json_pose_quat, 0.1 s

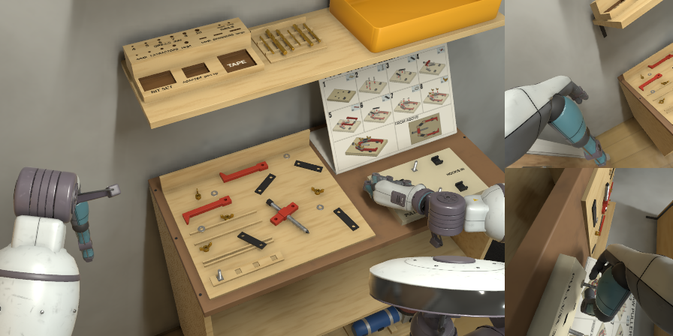R 694 -298 41, 77 -49 -41, 54 84 1, 11, tips 24 36 133, 26 81 135, 9 54 92. L 644 495 317, 0 0 -100, -100 0 0, 119, tips 22 14 152, 30 -130 154, 6 -130 154. Base. Camera -136 444 1195, 64 -26 -72, -40 -92 -2
{"right": {"position": [0.694, -0.298, 0.041], "rotation": [0.520, 0.239, 0.806, -0.150], "gripper": 0.011, "thumb": [0.024, 0.036, 0.133], "index": [0.026, 0.081, 0.135], "middle": [0.009, 0.054, 0.092]}, "left": {"position": [0.644, 0.495, 0.317], "rotation": [0.001, 0.708, -0.707, -0.001], "gripper": 0.119, "thumb": [0.022, 0.014, 0.152], "index": [0.030, -0.130, 0.154], "middle": [0.006, -0.130, 0.154]}, "base": [0.000, 0.000, 0.000]}

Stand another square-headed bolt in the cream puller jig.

{"right": {"position": [0.684, -0.292, 0.051], "rotation": [0.511, 0.244, 0.811, -0.150], "index": [0.026, 0.080, 0.135], "middle": [0.009, 0.054, 0.093]}}
